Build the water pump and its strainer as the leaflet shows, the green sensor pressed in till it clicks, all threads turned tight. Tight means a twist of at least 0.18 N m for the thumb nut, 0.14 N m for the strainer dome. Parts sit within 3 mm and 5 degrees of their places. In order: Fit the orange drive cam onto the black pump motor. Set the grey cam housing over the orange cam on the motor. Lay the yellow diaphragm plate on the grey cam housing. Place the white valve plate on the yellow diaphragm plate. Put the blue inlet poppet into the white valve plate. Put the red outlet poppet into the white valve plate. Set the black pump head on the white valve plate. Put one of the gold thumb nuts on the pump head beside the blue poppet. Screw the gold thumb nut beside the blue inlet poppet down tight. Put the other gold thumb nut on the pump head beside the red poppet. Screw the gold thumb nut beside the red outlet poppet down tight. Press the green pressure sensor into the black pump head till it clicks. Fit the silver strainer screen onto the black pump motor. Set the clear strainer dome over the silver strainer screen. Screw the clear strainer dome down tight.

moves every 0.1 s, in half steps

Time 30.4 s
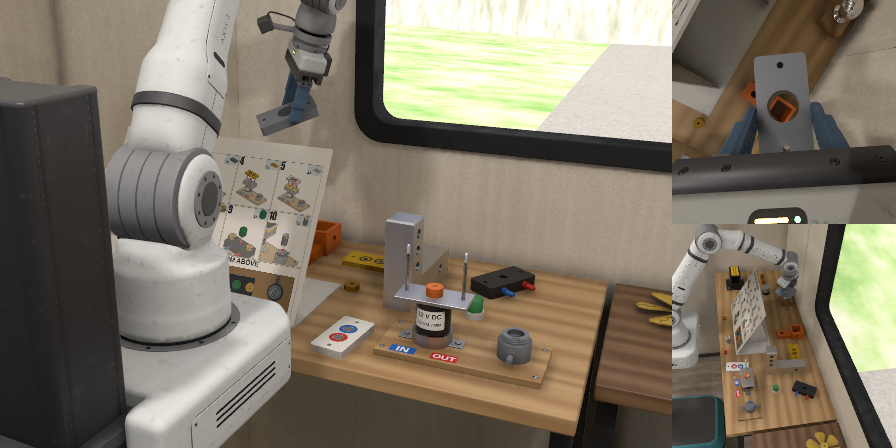C519 R482567605476595518470475592055e468480511

R569420448509446464500
R569430448506446464500
R567444448503444466500
R566458446498444466500
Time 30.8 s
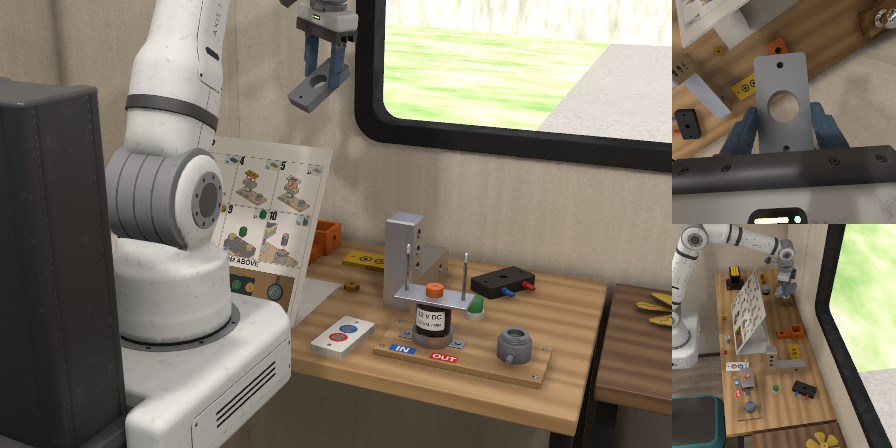C519 R497552593494598517431484570055e466474499

R562474441493444469500
R557488435488442472500
R552506428482442474500
R548520422477444477500
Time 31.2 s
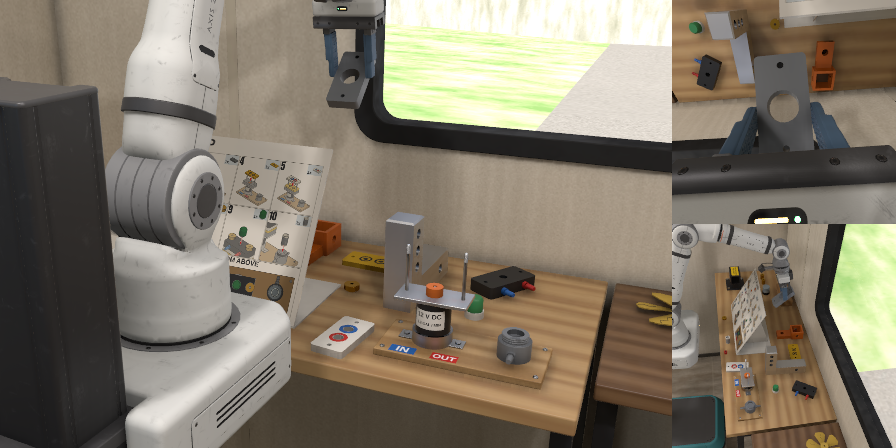C519 R510549579510599510406506535055e465471491

R548534417471444480500
R547542415468444482500
R546552414465446484500
R544560415463448485500
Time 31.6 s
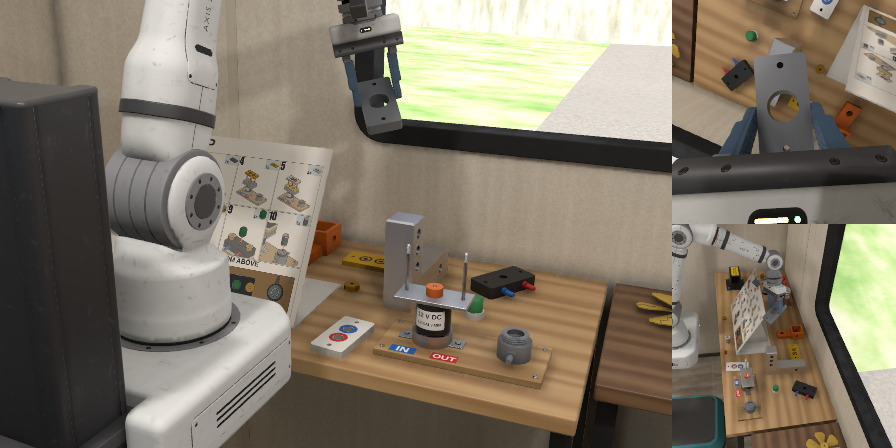C519 R520558561523597494403523490055e465470488

R546564418464446487500
R545566421465446489500
R540568427465446489500
R535568434466446490500
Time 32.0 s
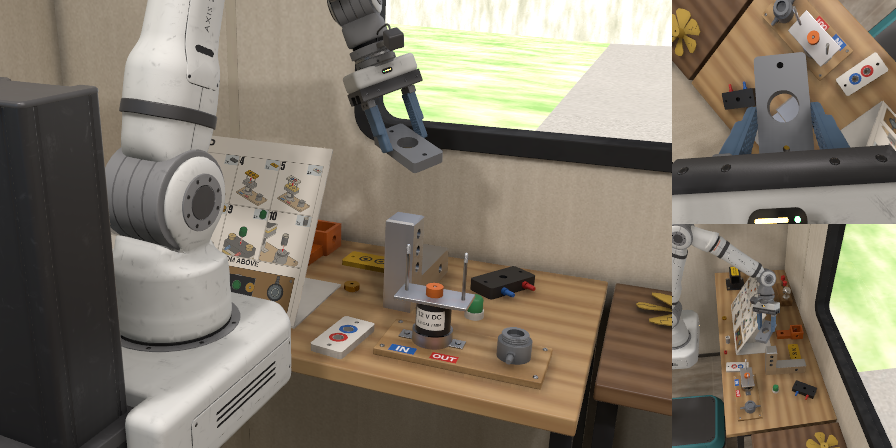C519 R530572544538591481418523447055e466470487

R528566443469450495500
R522562452473454498500
R514556461477458500500
R506552468480464503500
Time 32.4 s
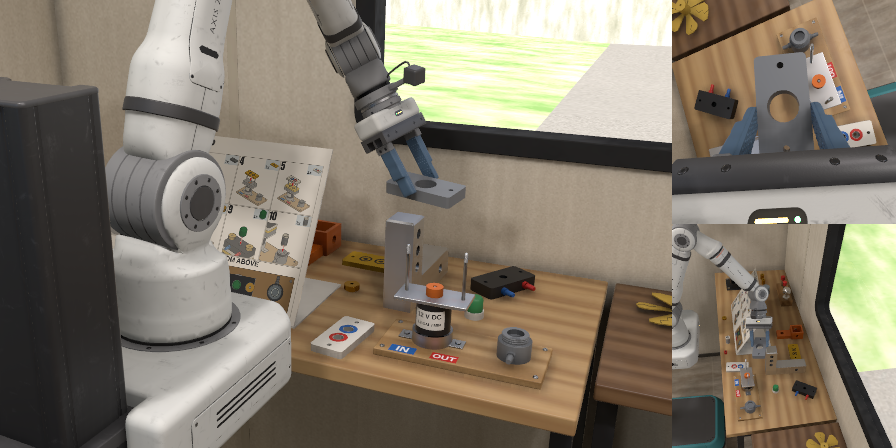C519 R535585533547585478443510419055e470471490

R502548473485470502500
R501542478488474503500
R498534485492482502500
R498526492497490502500
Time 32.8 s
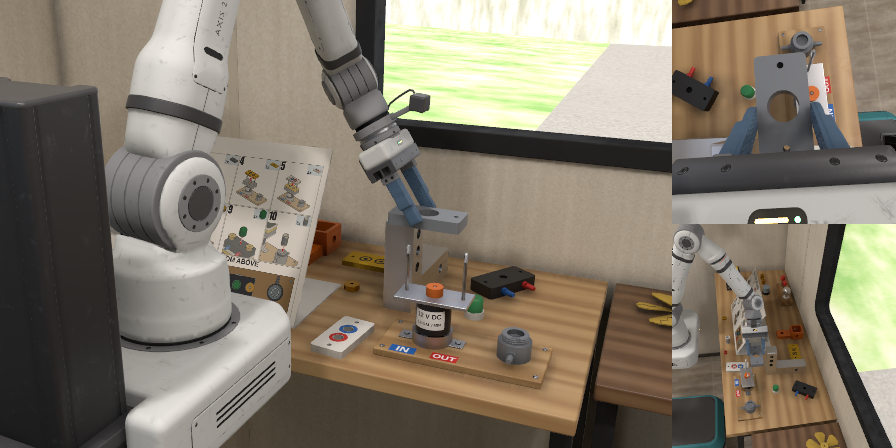C519 R536595528550584479460501408055e473473493

R498514497
hold
hold
hold
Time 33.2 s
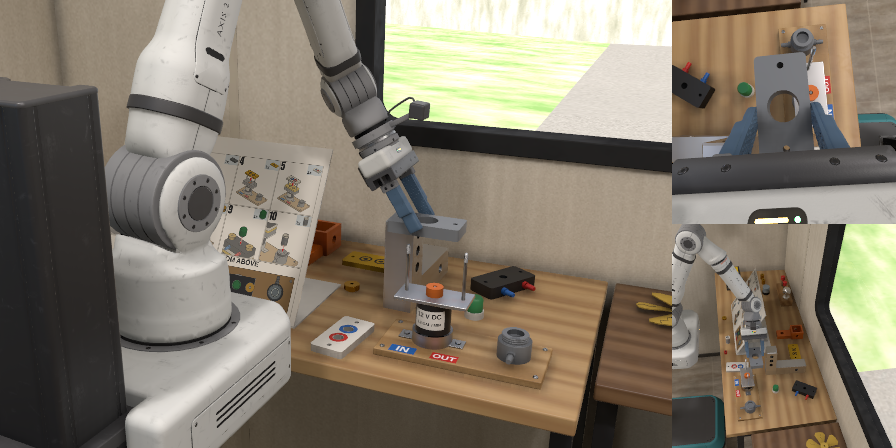C519 R535597528550584480461501408055e473473494

R503500486
R508500471
R509500462
R507500461499502498500
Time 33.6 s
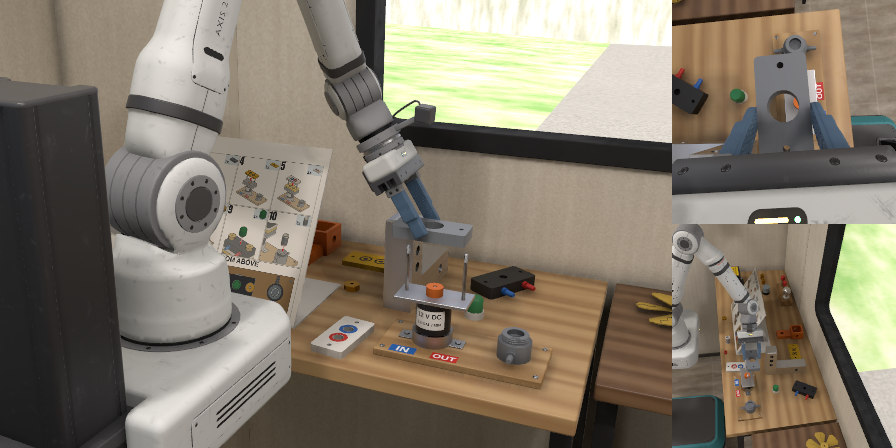C519 R537597522550584479461501408055e474473491

R504502465
R504502472
R504504476
R502504485
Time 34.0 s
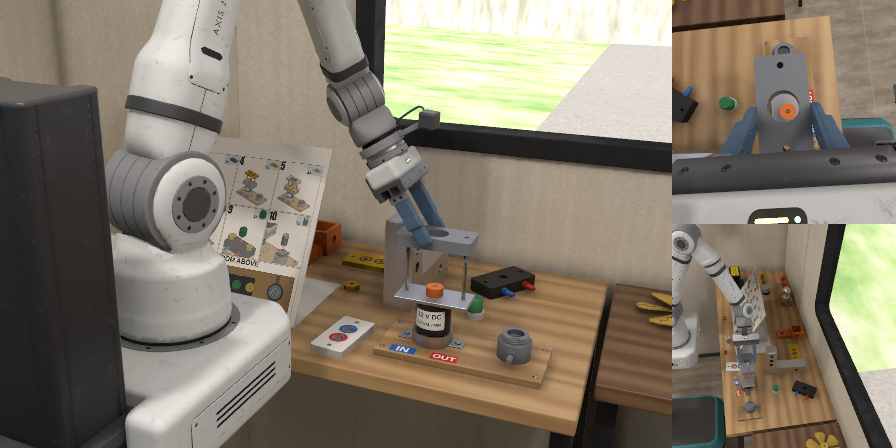C519 R538598516550584479460500408055e474472489

R500502493
hold
hold
hold
R500502500
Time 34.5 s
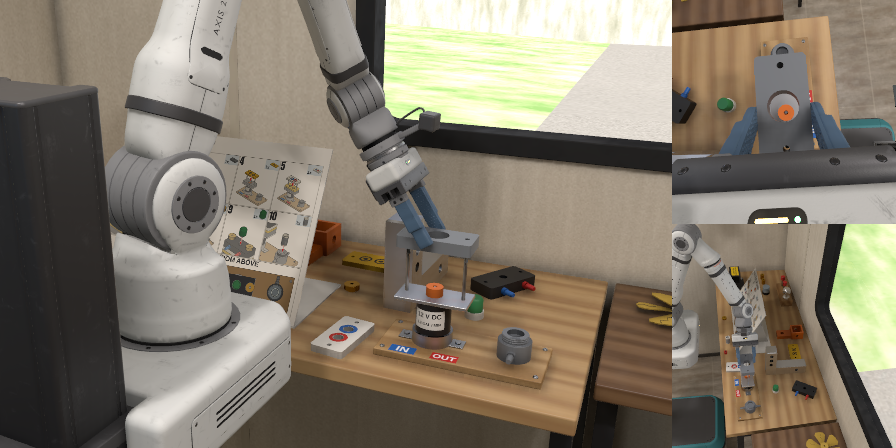C519 R538598515550584479460500408055e474472489

R500506500
R500510500
R500510500
R500508500
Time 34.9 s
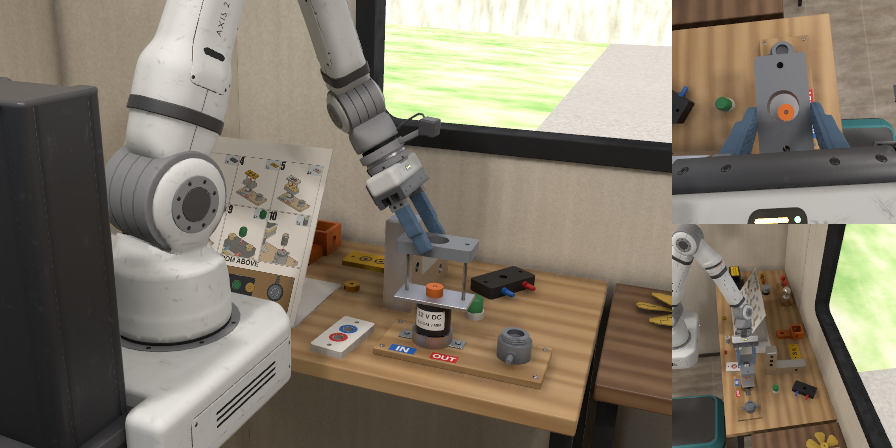C519 R538601515550584479460500408055e475473490

R500506500
hold
hold
hold
R502512499
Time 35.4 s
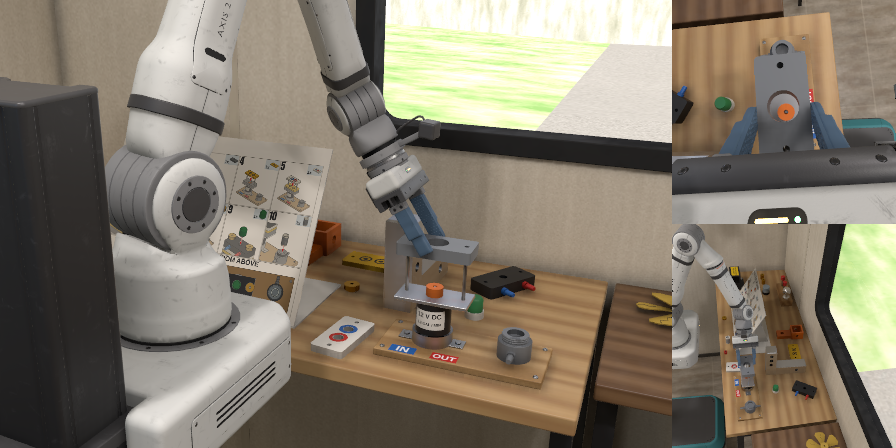C519 R538601515550584479460500408055e476473491

R502526499
R500538500
R500542500
R500542500
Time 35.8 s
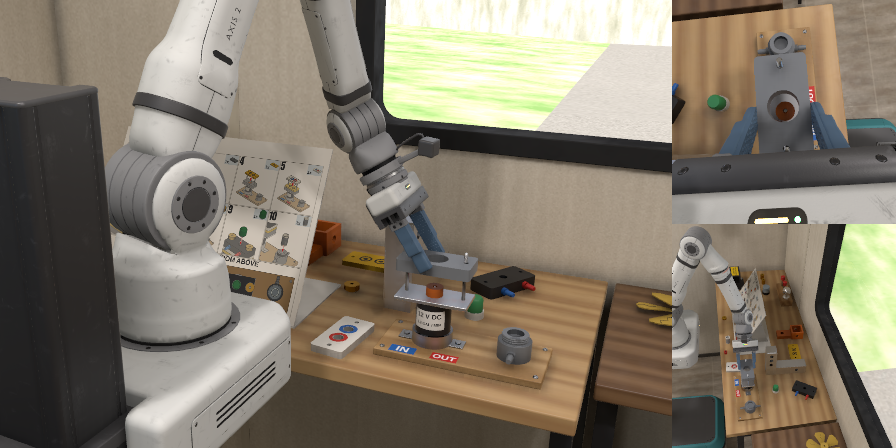C519 R538609515550584479460500408055e481476496

R500536500
R499530498
R497526499
R498520501
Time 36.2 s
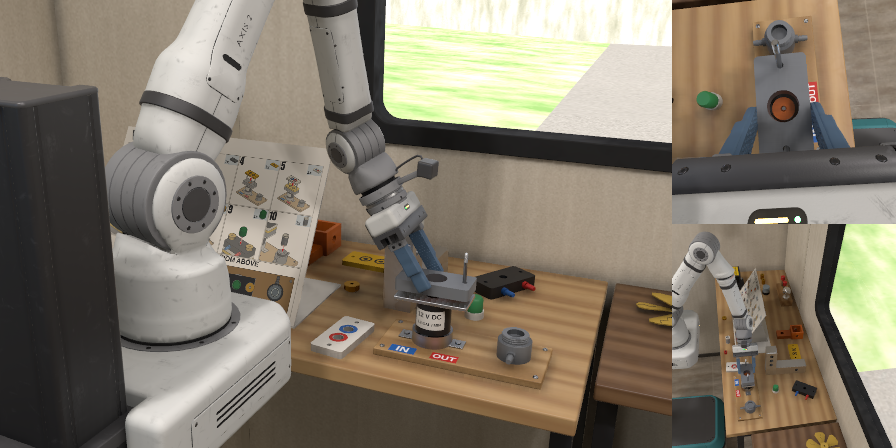C519 R538616515550584479460500408055e486480502

R500514500
hold
hold
R500500500
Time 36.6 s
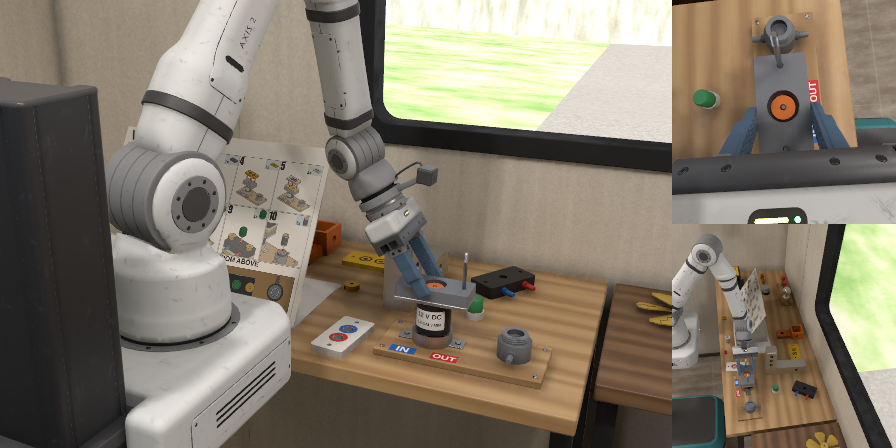C519 R538618515550584479460501408055e487482503

hold
R500500500500500500511
hold
hold
hold
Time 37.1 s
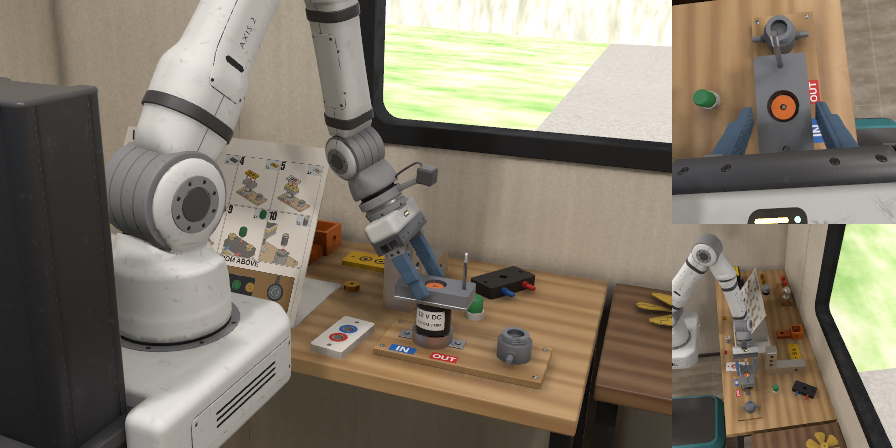C519 R538618515550584479460501408066e487482503

R498498501
R490486503
R482472509
R476454515499502498500
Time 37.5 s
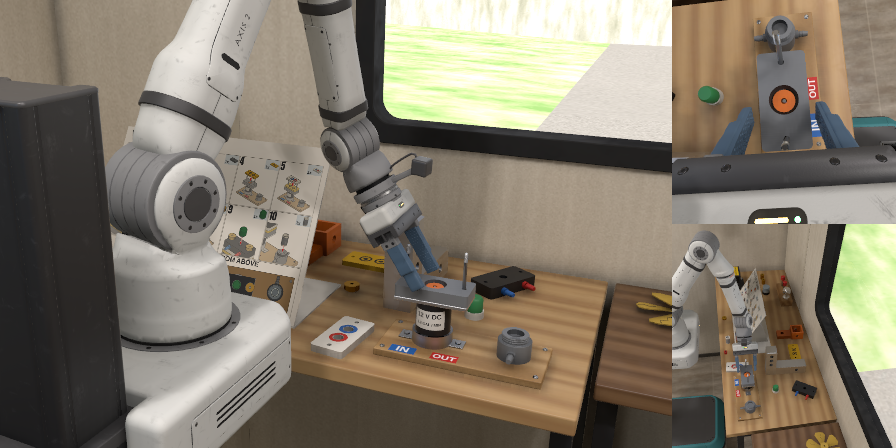C519 R535614517550584479460501408066e484480502

R480438517496504498500
R499420522492512502500
R517406527489518509500
R511402540491520520500
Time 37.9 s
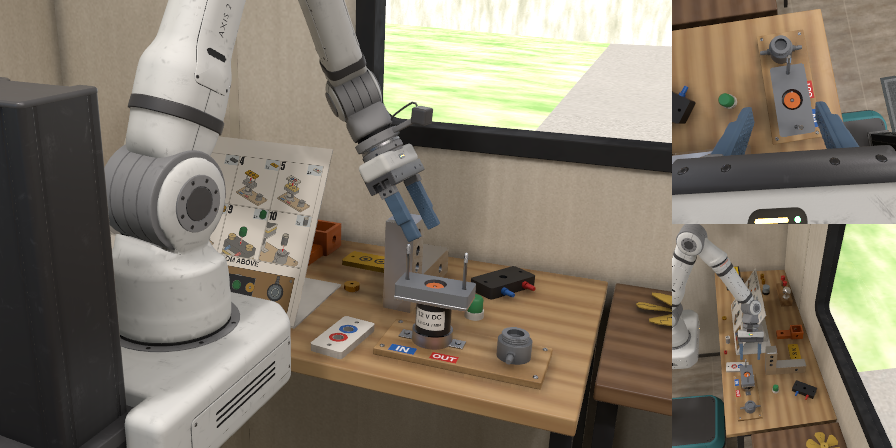C519 R536595522545584469452494413066e475474494

R494406555496520533500
R476420576504518545500
R468440594511514552500
R467478611517508555500
